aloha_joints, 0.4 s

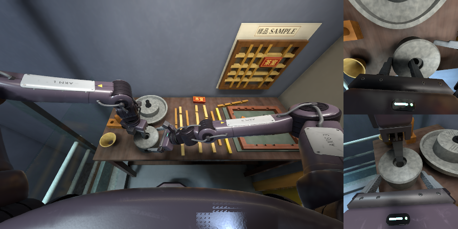R joints 76 38 -114 117 -9 -14 -110, 388 88 64, 21 78 -60, 97 -26 0, 110. L joints 109 40 -124 116 -65 3 -32, 410 173 74, -1 1 -100, -25 -97 -1, 47. Torso joints 638. Base. Head 0 53. Camera 129 1 617, 60 0 -80, 0 -100 0
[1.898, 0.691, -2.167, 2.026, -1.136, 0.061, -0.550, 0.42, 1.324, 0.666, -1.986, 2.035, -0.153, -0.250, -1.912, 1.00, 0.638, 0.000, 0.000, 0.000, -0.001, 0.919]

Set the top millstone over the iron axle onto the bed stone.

[1.933, 0.687, -2.127, 2.068, -1.159, 0.097, -0.510, 0.33, 1.362, 0.654, -1.943, 2.072, -0.197, -0.277, -1.853, 1.00, 0.638, 0.000, 0.000, 0.000, -0.001, 0.919]
